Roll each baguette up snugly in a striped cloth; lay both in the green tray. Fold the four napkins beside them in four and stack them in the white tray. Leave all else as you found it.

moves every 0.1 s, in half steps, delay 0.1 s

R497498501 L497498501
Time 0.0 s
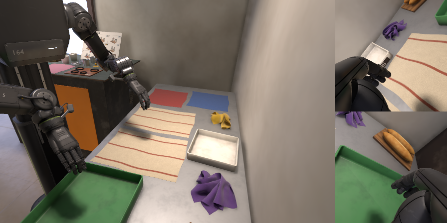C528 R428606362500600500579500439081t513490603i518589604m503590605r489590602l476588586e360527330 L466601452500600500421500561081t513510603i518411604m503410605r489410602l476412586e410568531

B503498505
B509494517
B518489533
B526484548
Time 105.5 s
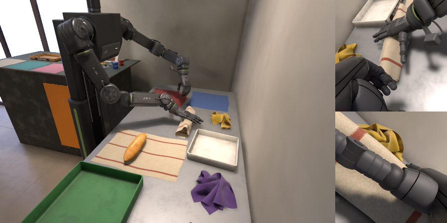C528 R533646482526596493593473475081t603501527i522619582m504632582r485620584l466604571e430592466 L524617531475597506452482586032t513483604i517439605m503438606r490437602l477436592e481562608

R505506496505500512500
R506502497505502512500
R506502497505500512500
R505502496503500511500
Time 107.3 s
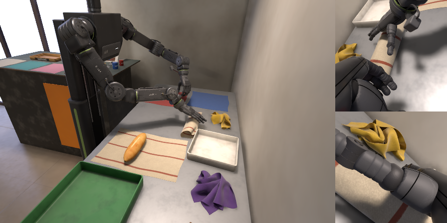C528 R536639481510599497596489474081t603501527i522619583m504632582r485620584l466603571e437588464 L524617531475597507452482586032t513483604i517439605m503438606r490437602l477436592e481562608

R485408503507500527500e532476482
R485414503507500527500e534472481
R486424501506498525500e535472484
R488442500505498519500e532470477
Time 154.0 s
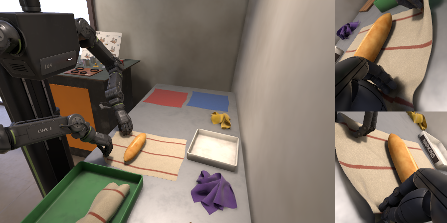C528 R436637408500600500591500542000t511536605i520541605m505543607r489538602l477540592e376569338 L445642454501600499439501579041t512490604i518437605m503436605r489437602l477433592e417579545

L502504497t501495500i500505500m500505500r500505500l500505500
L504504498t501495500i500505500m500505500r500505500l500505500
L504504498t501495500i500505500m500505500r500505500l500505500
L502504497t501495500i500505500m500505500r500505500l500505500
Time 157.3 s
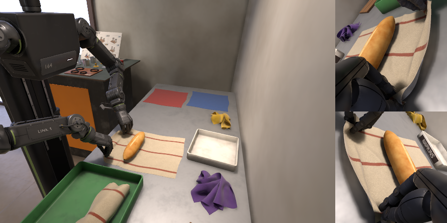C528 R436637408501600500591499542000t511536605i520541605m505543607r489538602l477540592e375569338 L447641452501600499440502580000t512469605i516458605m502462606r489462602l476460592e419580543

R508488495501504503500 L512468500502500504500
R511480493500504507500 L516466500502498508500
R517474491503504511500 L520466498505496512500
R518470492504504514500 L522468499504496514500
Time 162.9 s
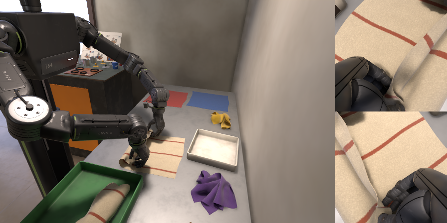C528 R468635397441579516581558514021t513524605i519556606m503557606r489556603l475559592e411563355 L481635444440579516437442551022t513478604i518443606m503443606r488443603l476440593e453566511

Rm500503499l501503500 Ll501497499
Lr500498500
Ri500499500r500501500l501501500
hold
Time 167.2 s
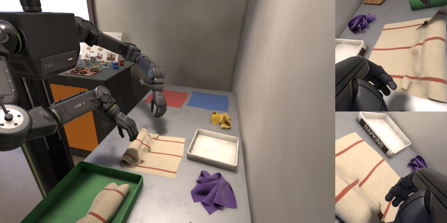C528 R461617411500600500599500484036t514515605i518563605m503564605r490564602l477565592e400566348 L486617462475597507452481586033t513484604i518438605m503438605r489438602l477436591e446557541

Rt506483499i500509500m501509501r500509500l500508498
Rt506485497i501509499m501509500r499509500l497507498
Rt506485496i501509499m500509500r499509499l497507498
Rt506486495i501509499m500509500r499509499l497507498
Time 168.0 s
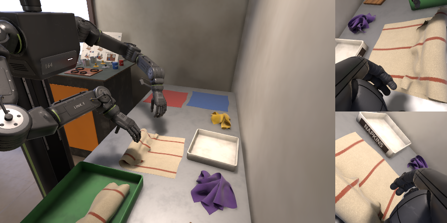C528 R461617410500600500599500484081t531480598i519587603m504588606r488588601l474584587e400566348 L486617462475597507452481586033t513484604i518438605m503438605r489438602l477436591e446557541

Rt506496496i501509497m500509498r500509497l498506496
Rt505498497i501508496m500509497r499509496l498506496
Rt508499497i500508496m500509497r499508496l498506495
R497500501499500497500t507499497i500508495m500509496r499508495l499505496
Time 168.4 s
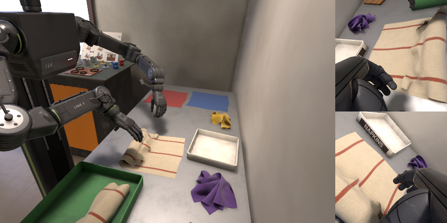C528 R461617410500600500599500484081t540474593i520599599m504599603r487600597l471593582e400566348 L486617462475597507452481586033t513484604i518438605m503438605r489438602l477436591e446557541

R498502503t506499497i500508495m500509496r499508495l499504496
R496506507499502495500t507497495i501507495m500509495r499508495l498504496
R497510510498502492500t508499495i501507495m500508495r500506496l498504496
R495514513497504489500t509499495i501506495m500508495r500505497l498504495
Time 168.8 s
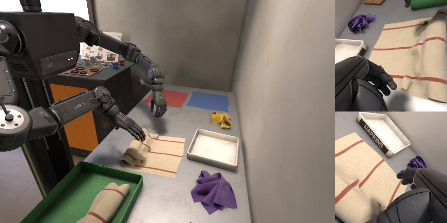C528 R461617411501600500599499484081t549475590i521609593m504611598r486610591l470599577e400567348 L486617462475597507452481586033t513484604i518438605m503438605r489438602l477436591e446557541

R494518518496504486500t507499495m500506496r500504497l499503496
R493522519497506485500t506498495i500503497m500504497r500503498
R493524519497506485500t507497493i500503497m500503498r500503497
R494522522498504483500t507499494e484538528
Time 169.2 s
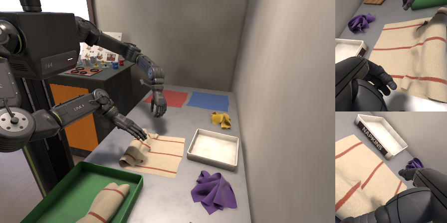C528 R461620413508600498598491482081t560477586i522613589m504619592r486616587l468603572e399570351 L486617462475597507452481586033t513484604i518438605m503438605r489438602l477436591e446557541

R494522522497504482500t507500494i500503497m500502499r500502498e464556537
R494522522496504484500t508500493m500502499e452564542
R493524519496506484500t507501494m500502499e456558544
R493524519496506484500t506501495i501503497m500502499e465546540
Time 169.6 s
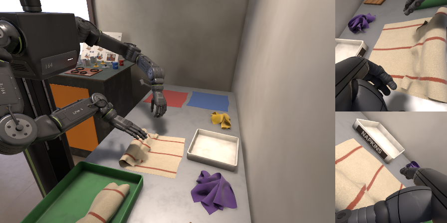C528 R461624417518598496596482479081t570478579i522617586m504622591r486619585l468603571e395578356 L486617462475597507452481586033t513484604i518438605m503438605r489438602l477436591e446557541

R493524519495506481500t506501494m500502498r500501500e471536537
R493524519495506481500t506501494i501503497m500503498e475532534
R494524518497504482500t506501493i500502497r500501500e475528534
R494526518496502484500t506501493m500502499e475528531
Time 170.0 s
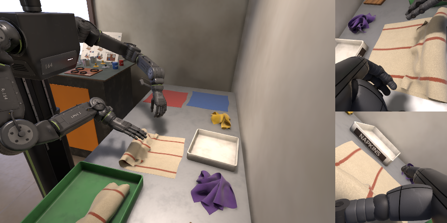C528 R461628420527596493593472476081t578481572i522619583m504626588r486620584l468603571e389585362 L486617462475597507452481586033t513484604i518438605m503438605r489438602l477436591e446557541

R498526515496502484500t506501493i500502498m500502498r500500499e475524531
R499526513495500481500t505501493i500503497r499502497e476522530
R501528510495500481500t505500491e477520528
R501528510495500481500t505499489i500500499r499503497e477520528
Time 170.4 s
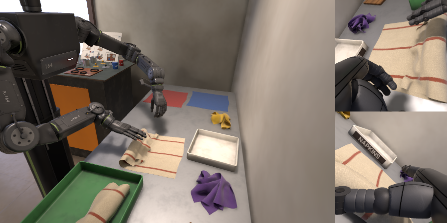C528 R461633423536593490590463476081t586488566i522621582m504628586r486619585l468603571e385590368 L486617462475597507452481586033t513484604i518438605m503438605r489438602l477436591e446557541

R499530509497500482500t505501491i500499501r500503497e478518529
R500528507497500482500t504502494i500498503r500503497e481516528
R501528510497500482500t503502494e482516531
R500528507494500483500t504501491e484516530
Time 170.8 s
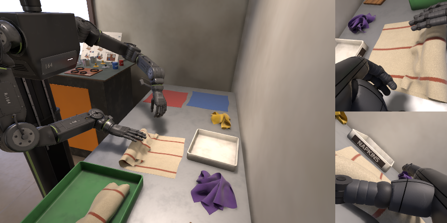C528 R462637424546588488585453477081t593490555i522620582m504629586r485622582l468603571e381593372 L486617462475597507452481586033t513484604i518438605m503438605r489438602l477436591e446557541

R500526507496500484500t503500491i500501499r500499501e484514530
R499520506496500486500t502500493i500502498e489510523
R500514504t502500491r500498502e494506518
R498508503499500495500t502502493r500498502
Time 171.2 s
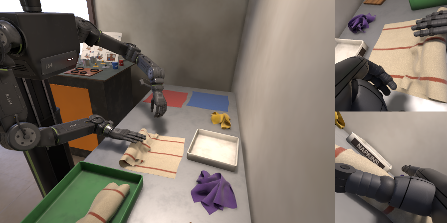C528 R462642426554583485580444478081t597493546i522620582m504629586r485622582l468603571e379595377 L486617462475597507452481586033t513484604i518438605m503438605r489438602l477436591e446557541

L498500499
Rt501501497
hold
Rt501501498
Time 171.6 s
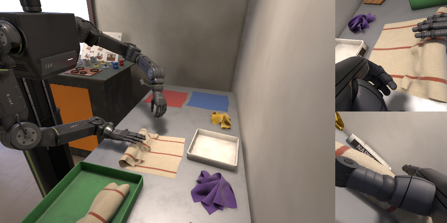C528 R462643426556582485579442479081t599495539i522621582m504629586r485620584l468603571e378596379 L486617462475597507452481586033t513484604i518438605m503438605r489438602l477436591e446557541

Rt501501497
Rt501502495
R498500499t502503493
R498504499
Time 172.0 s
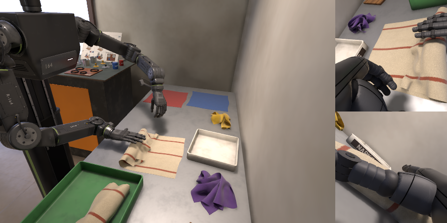C528 R462643426556582485579442479081t600496536i522621582m504629586r485620584l468603571e378596379 L486617462475597507452481586033t513484604i518438605m503438605r489438602l477436591e446557541

R498508499t501501495
R498512499t500500494
R498514499
R498514499t500500497
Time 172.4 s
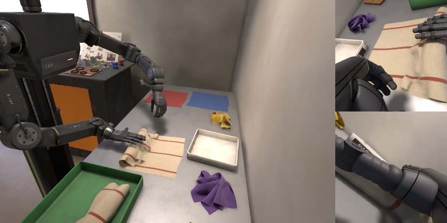C528 R462644426555582485579442479081t602501529i522621582m504629586r485620584l468603571e378596379 L486617462475597507452481586033t513484604i518438605m503438605r489438602l477436591e446557541

R498514499
R498512499
R498510499
R498508499
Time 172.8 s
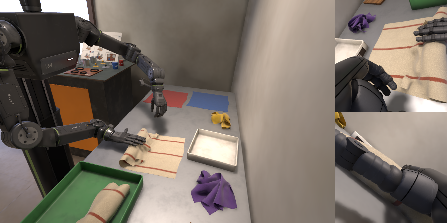C528 R463647426556582485579442479081t602501527i522621582m504629586r485620584l468603571e378596380 L486617462475597507452481586033t513484604i518438605m503438605r489438602l477436591e446557541

hold
hold
hold
Ri500499501
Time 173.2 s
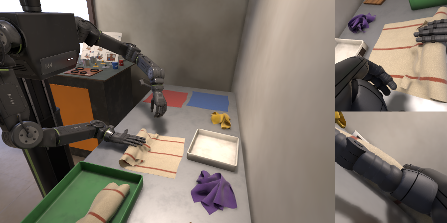C528 R463647426556582485579442479081t602501527i522622580m504629586r485620584l468604571e379596381 L486617462475597507452481586033t513484604i518438605m503438605r489438602l477436591e446557541

R497502498 L498498499
R491504499500500500500i500499501
R483504502i500500499
R477506503499500497500i500501499
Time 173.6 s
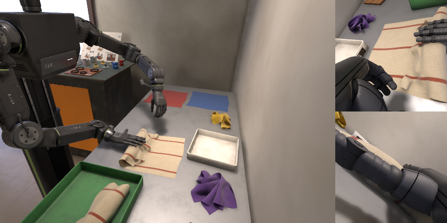C528 R462647426556581485579442479081t602501527i522622580m504629586r485620584l468604571e378596381 L486617462475597507452481586033t513484604i518438605m503438605r489438602l477436591e446557541

R476506505i501501498
R476504505i501500500
R475502506i500499502e478504506
R474502505501500498500e473506507
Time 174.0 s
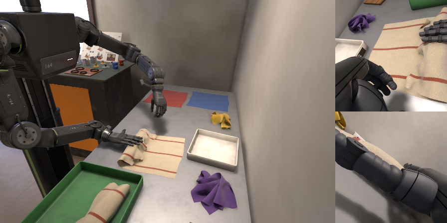C528 R459648427557580484578441479081t602501527i523623578m504629586r485620584l468604570e376597381 L486617462475597507452481586033t513484604i518438605m503438605r489438602l477436591e446557540

R474500505499500497500i500498502e473506507
R474500505i500498503
R475500504499500497500i500497503
R474500505499500497500e478504506
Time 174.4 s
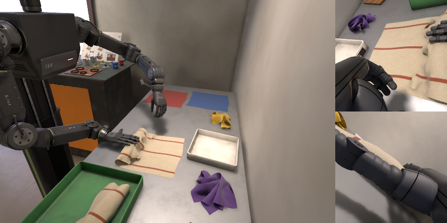C528 R455648428558580484577440479081t602501527i522621581m504629586r485621583l468604570e372598382 L486617462475597507452481586033t513484604i518438605m503438605r489438602l477436591e446557541

R475502506e474504508
R476502505e473504510
R482502503501500498500e477502507
hold
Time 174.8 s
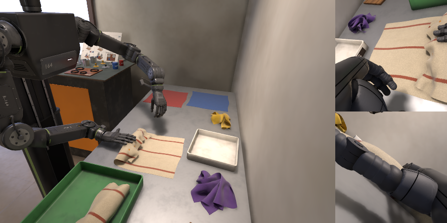C528 R451648429559579484576439480081t602501527i523621581m504629586r485621583l468604571e368598383 L486617462475597507452481586033t513484604i518438605m503438605r489438602l477436591e446557541

hold
hold
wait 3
R496502500501500503500
hold
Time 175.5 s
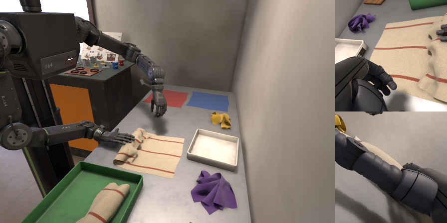C528 R450648430560578484576438480081t602501527i523621581m504629586r485621582l468603571e366598383 L486617462475597507452481586033t513484604i518438605m503438605r489438602l477436591e446557540

R496504500500500504500
R496504500501500503500
hold
hold
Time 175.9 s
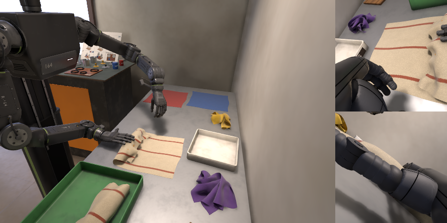C528 R450648430559579484576439480081t602501527i522621580m504629586r485622581l468604571e366598384 L486617462475597507452481586033t513484604i518438605m503438605r489438602l477436591e446557541

Ri500497504
hold
Ri500496505
R499502497i500497504
R506502497501500503500
R513502494i500498503
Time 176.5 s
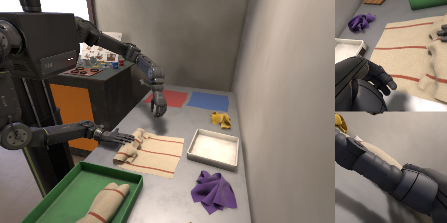C528 R450648430559579484576439480081t602501527i523622580m504629586r485622582l468604571e366598384 L486617462475597507452481586033t513484604i518438605m503438605r489438602l477436591e446557540

R518502492502500504500i500499501
R522502490501500505500
R524500491501500505500i500499501
R524500491501500505500i500500499
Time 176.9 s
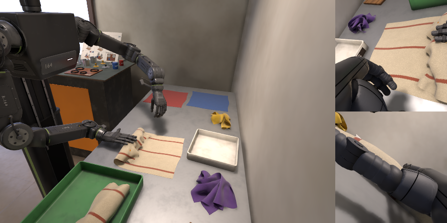C528 R453648429558580484577440479081t602501527i523622579m504629586r485621583l468604570e368598383 L486617462475597507452481586033t513484604i518438605m503438605r489438602l477436591e446557540

R524500491503500506500i499502498
R523498493502500508500i500501499
R523496493502500508500i500499501
R523496493502500508500i500497504
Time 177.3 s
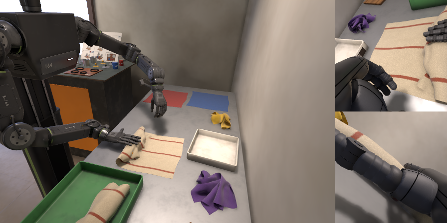C528 R457647428555582485579443479081t602501527i522623578m504629586r485620583l468604570e370598383 L486617462475597507452481586033t513484604i518438605m503438605r489438602l477436591e446557540

R520496493503500506500
R516498493i500497503
R509498496501500503500i500499502
Ri500498502
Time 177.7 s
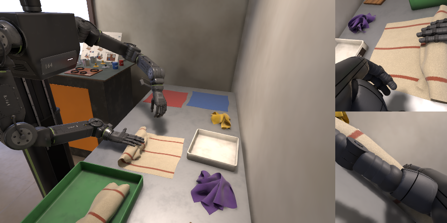C528 R461647427552584486581446478081t602501527i522620582m504629586r485620584l468604571e372598383 L486617462475597507452481586033t513484604i518438605m503438605r489438602l477436591e446557541

hold
R498500499
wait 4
R498502496
hold
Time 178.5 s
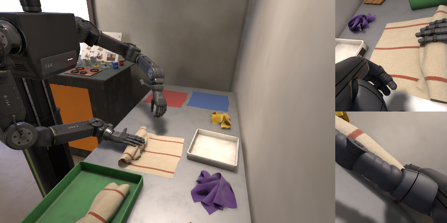C528 R461647427552584486581446478081t602501527i522619583m504629586r485620584l468604571e372598383 L486617462475597507452481586033t513484604i518438605m503438605r489438602l477436591e446557541

hold
hold
hold
R504502498502500504500
R511502497
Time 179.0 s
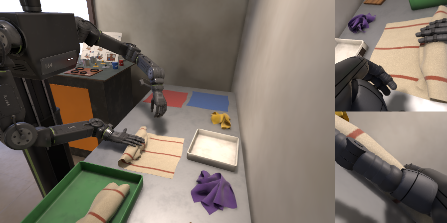C528 R461647426552584485581446478081t602501527i522620582m504629586r485620584l468604571e372598383 L486617462475597507452481586033t513484604i518438605m503438605r489438602l477436591e446557541

R517502494503500506500
R520502493502500508500
R523502493503500511500
R523502493505500512500
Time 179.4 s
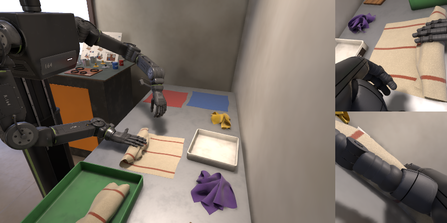C528 R463647426550586486583448478081t602501527i522620581m504629586r485620583l468604570e374597383 L486617462475597507452481586033t513484604i518438605m503438605r489438602l477436591e446557540

R524502491505500512500i500497503
R524504491505500512500i499496505
R524506491504500514500i499497504
R521506492504500514500
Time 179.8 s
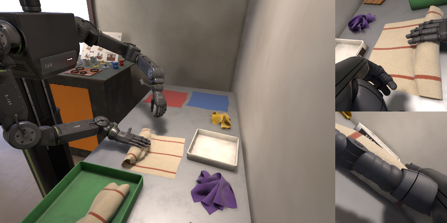C528 R467646425545589488586453477081t602501527i522620582m504629586r485620583l468604570e377597383 L485617462475597507452481586033t513484604i518438605m503438605r489438602l477436591e446557540

R519508491504500514500i499495506
R515510490503500511500
R509510493502500508500i500496504
Ri500497503
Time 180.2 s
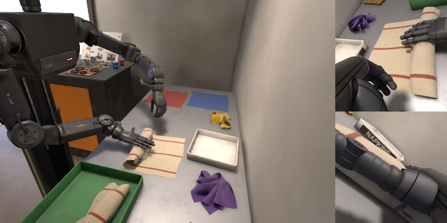C528 R470646424539591489588459477081t602501527i522619583m504629586r485620584l468604571e379596383 L486617462475597507452481586033t513484604i518438605m503438605r489438602l477436591e446557540

hold
Ri500498502
Ri500498502
Ri500498503
hold
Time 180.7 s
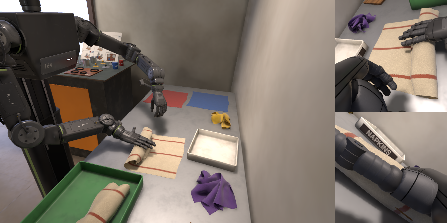C528 R471646424538592490589460476081t602501527i522617585m504629586r485620584l468604571e380596383 L486617462475597507452481586033t513484604i518438605m503438605r489438602l477436591e446557540

R501510494502500504500
R508508495503500506500
R513506494503500511500
R518508492502500513500e527492497
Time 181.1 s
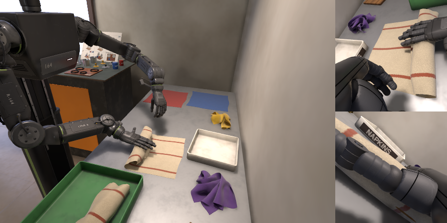C528 R471646424537592490589462476081t602501527i522617586m504629586r485620584l468604570e380596383 L486617462475597507452481586033t513484604i518438605m503438605r489438602l477436591e446557540

R518508492504500514500l500499502
R518508492505500515500l500499501
R518510492504500516500
R518514492504500516500
